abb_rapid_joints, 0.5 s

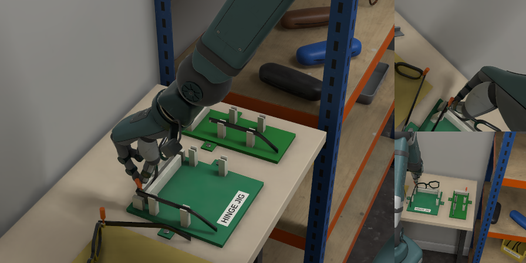R joints -22 30 119 -6 0, 545 209 77, 0 0 -100, 93 37 0, 0, tips 15 41 123, 16 53 125, 7 45 70. Torso joints 612. Camera -121 633 775, 61 -50 -62, -65 -76 -3
MoveAbsJ [-21.7,29.9,119.4,-6.3,-0.2], vmax, fine, tool0;
g_MoveTo 0.0;
Set_thumb [15.4,40.8,123.3];
Set_index [16.5,52.8,125.0];
Set_middle [6.7,44.7,69.5];
Set_torso [612.3];

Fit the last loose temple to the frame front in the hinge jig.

g_MoveTo 4.0;
Set_thumb [15.8,33.2,124.2];
Set_index [15.5,59.6,126.3];
Set_middle [6.7,44.7,71.5];
